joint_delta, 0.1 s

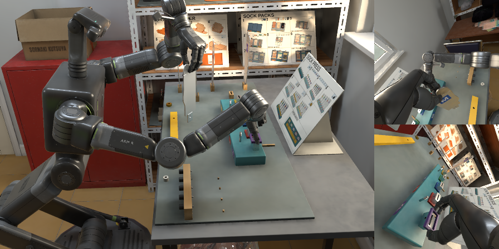R joints 83 16 -36 54 76 -86 -67, 678 -107 103, 26 5 -97, 3 100 6, 49, tips 16 13 125, 23 78 125, 6 75 125, -10 43 56, -22 42 50. L joints 108 8 -41 88 79 -108 35, 451 -35 348, -11 -7 -99, -72 69 3, 0, tips 15 -39 124, 23 -54 125, 7 -53 125, -10 -40 58, -21 -39 54. Torso joints 179. Base. Camera 392 -1267 807, 3 87 -48, 100 -5 -4

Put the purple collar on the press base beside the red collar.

R488505503519503509478485t502519498i499488498m500493499r500499500l500500500 L501500500499500500500501t502485494i498506497m499507496r500501500l501500500 B500500500
